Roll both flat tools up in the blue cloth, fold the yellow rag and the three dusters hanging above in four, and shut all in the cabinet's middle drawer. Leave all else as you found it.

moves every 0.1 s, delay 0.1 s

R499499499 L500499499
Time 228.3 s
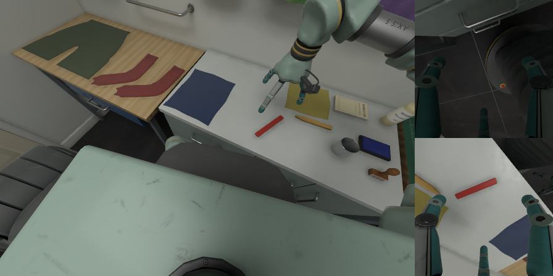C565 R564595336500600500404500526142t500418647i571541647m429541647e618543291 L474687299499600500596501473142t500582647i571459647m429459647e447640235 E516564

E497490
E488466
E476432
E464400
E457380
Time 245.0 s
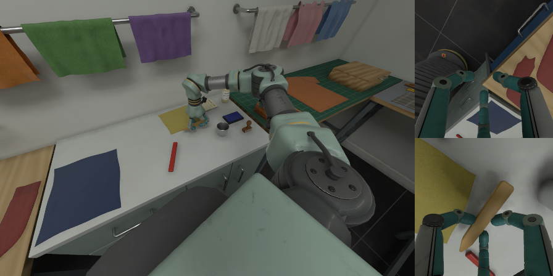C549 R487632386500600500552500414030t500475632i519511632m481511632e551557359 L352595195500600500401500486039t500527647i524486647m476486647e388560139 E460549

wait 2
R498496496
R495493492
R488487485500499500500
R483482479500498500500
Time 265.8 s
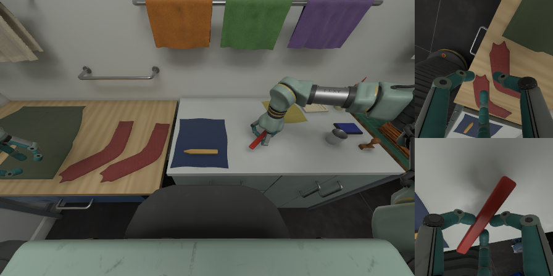C552 R555621345500600500568500427025t500476632i516510632m484510632e610546306 L360592301500600500415500553039t500527647i524486647m476486647e352557235 E500552

R445495491500515501500e464501526
R448496492500515501500
R450498491500516501500
R453498492500516500500
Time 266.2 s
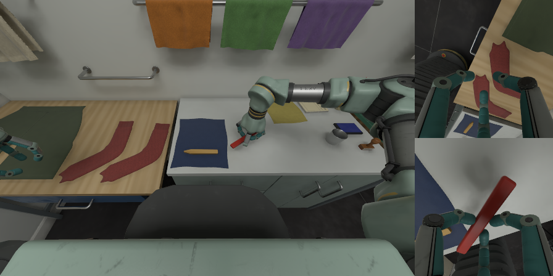C552 R537620342500600500555500416025t500476632i516510632m484510632e599547314 L360592301500600500415500553039t500527647i524486647m476486647e352557235 E500552

R453500491500516500500
R453500491500516500500
R452501491500517501500
R452502491500517501500
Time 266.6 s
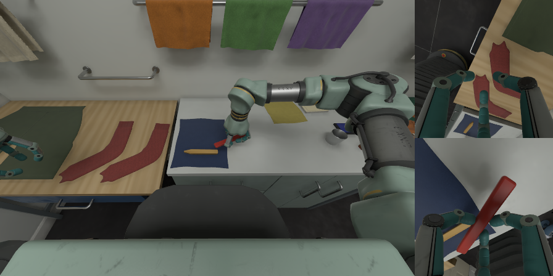C552 R522620340500600500538500408025t500476632i516510632m484510632e586549321 L360592301500600500415500553039t500527647i524486647m476486647e352557235 E500552

R452504491500517501500
R454505491500517500500
R456506491500516500500
R460506492501516500500
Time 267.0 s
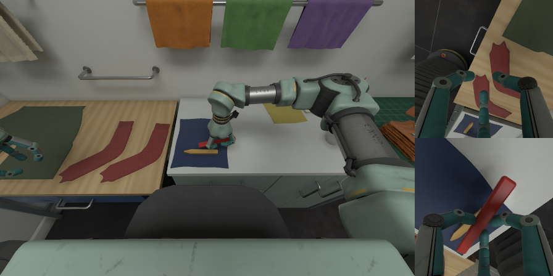C552 R506622337500600500520500402025t500476633i516510632m484510632e573553325 L360592301500600500415500553039t500527647i524486647m476486647e353557235 E500552

R465506494501515500500
R472508495501514500500
R478511496500510501500
R484514498
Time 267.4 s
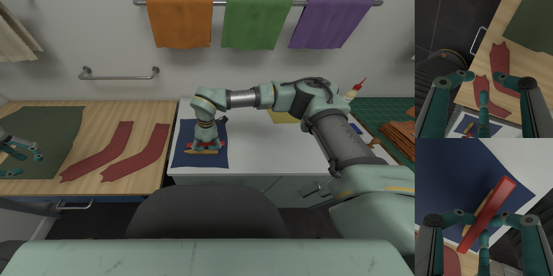C552 R496624336500600500505500400025t500476633i516510632m484510632e565555326 L361592301500600500415500553039t500527647i524486647m476486647e353557235 E500552

R490514499
R494512499500501500500
R497507499
hold
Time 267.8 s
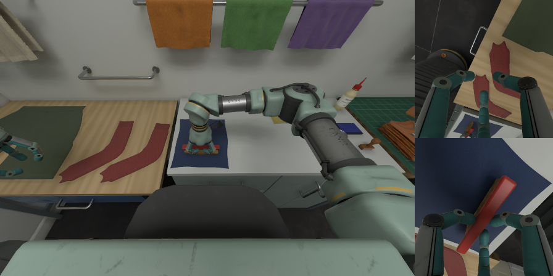C552 R491629335500600500500500400025t500476633i516510632m484510632e560560326 L361592301500600500415500553039t500527647i524486647m476486647e353557235 E500552

hold
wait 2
R502500498
R502501498
R502503498
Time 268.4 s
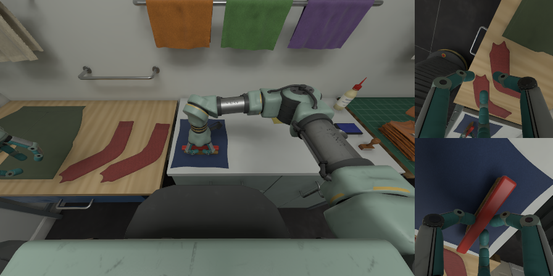C552 R491630335500600500500500400025t500476633i516510632m484510632e560560326 L361592301500600500415500553039t500527647i524486647m476486647e353557235 E500552

R502504499
R501504499
R501504499
R501504499
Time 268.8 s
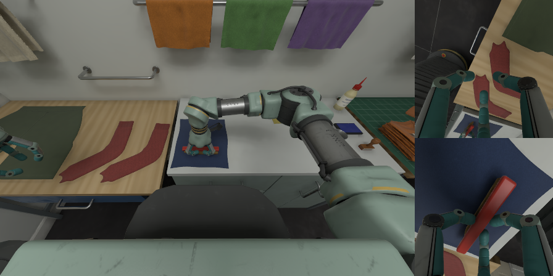C552 R491632335500600500500500400025t500476633i516510632m484510632e560562326 L361592301500600500415500553039t500527647i524486647m476486647e353557235 E500552

R502505498
R502505498
R502505498
R502504499500501500500
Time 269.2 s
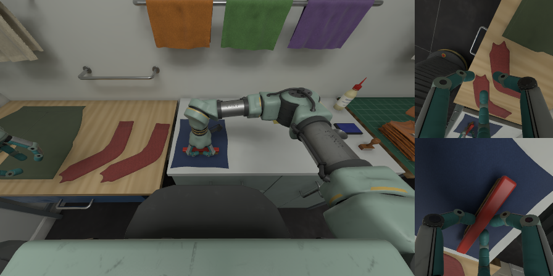C552 R491634335500600500500500400025t500476633i516510632m484510632e560563326 L361592301500600500415500553039t500527647i524486647m476486647e353557235 E500552

R502503499
hold
R501500499
hold
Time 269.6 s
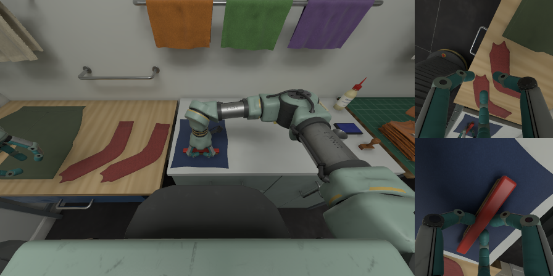C552 R491635335500600500499500400025t500476632i516510632m484510632e560564326 L361592301500600500415500553039t500527647i524486647m476486647e353557235 E500552

hold
Rt500502499i500498499m500498499
Rt500500501i499500500m501500500
Rt500498500i501501500m499501500
Rt500497500i503501500m497501500
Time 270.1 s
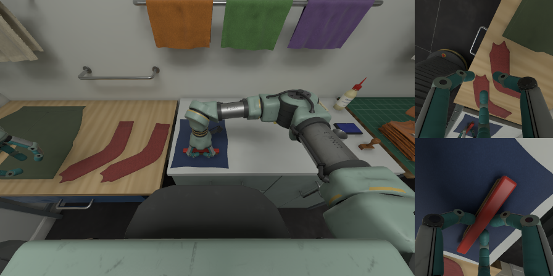C552 R491635335500600500499500400027t500475633i516511632m484511632e560564326 L361592301500600500415500553039t500527647i524486647m476486647e353557235 E500552

Rt500496500i504502500m496502500
Rt500493500i509505500m491504500
Rt500496500i508504500m492504500
Ri506503500
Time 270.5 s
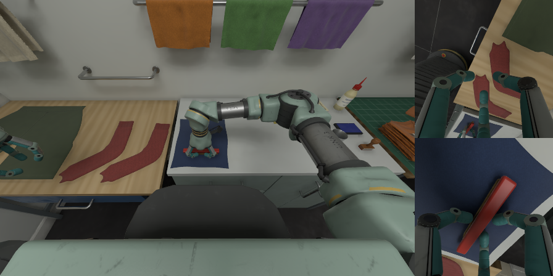C552 R491635335500600500499500400040t500469633i522514632m478513632e560564326 L361592301500600500415500553039t500527647i524486647m476486647e353557235 E500552

Ri503501500
Rt500501500
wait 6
R501494499
R501489499
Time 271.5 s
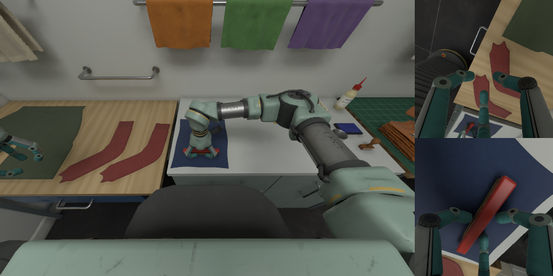C552 R491635335500600500499500400045t500469633i526515632m474515632e560564326 L361592301500600500415500553039t500527647i524486647m476486647e353557235 E500552

R502483499
R503479498
R504478498
R506479497
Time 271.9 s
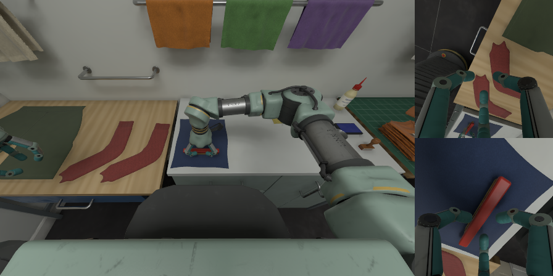C552 R492629335500600500499500400045t500469633i526515632m474515632e561560326 L361592301500600500415500553039t500527647i524486647m476486647e353557235 E500552

R508482496
R511483494
R514484493
R517486490
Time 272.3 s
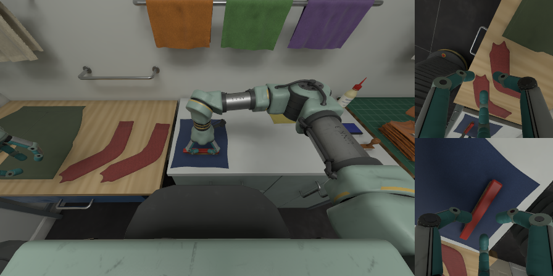C552 R495624334500600500499500400045t500469633i526515632m474515632e564556326 L361592301500600500415500553039t500527647i524486647m476486647e353557235 E500552

R521488489
R522489488
R521491489
R516494490
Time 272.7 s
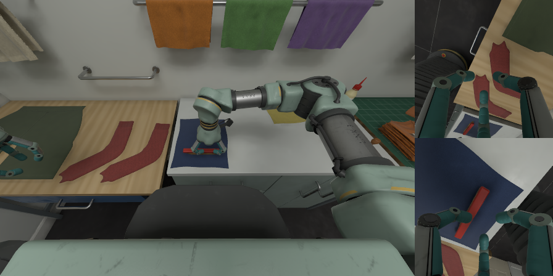C552 R501621330500600500499500400045t500469633i526515632m474515632e571554325 L361592301500600500415500553039t500527647i524486647m476486647e353557235 E500552

R510497493
R506498496
hold
hold
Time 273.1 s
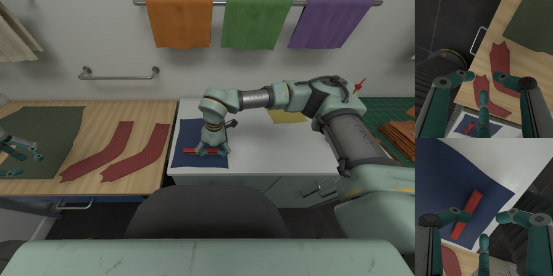C552 R503620329500600500499500400045t500469633i526515632m474515632e573553325 L360592301500600500415500553039t500527647i524486647m476486647e353557235 E500552

hold
Ri501500501m499500501
Rt500494505i506503506m494503506
Rt500480513i519511514m481511514
Rt500461514i529517514m471517514
Rt500460508i533519508m467519508
